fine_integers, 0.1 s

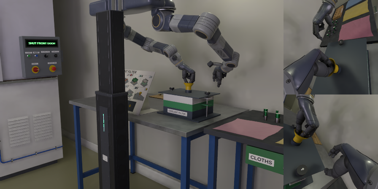R 407 -339 1071, 28 32 -91, 60 68 42, 45, tips 14 16 124, 24 77 125, 6 76 125, -10 40 66, -22 39 60. L 330 -187 1048, -1 0 -100, -65 76 0, 0, tips 13 -44 123, 18 -50 125, 4 -46 122, -10 -43 56, -22 -42 51. Base. Camera -952 -1175 1270, 66 73 -17, 74 -67 -1
40675,-33859,107126,10303,27357,6059,4501,1447,1647,12448,2417,7655,12538,595,7641,12509,-993,3999,6594,-2159,3861,5965,32999,-18673,104846,10796,-29445,2,0,1327,-4351,12323,1819,-5046,12528,417,-4607,12216,-977,-4279,5574,-2188,-4154,5104,0,0,0

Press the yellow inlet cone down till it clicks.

40763,-33897,107090,10302,27358,6053,4538,1410,1582,12399,2418,7649,12540,597,7634,12512,-1002,4070,6526,-2116,3911,5929,32864,-18515,104087,10895,-29315,-75,0,1821,-6837,11097,1933,-3680,11898,518,-3764,11755,-985,-4296,5535,-2153,-4159,5190,-1,3,0
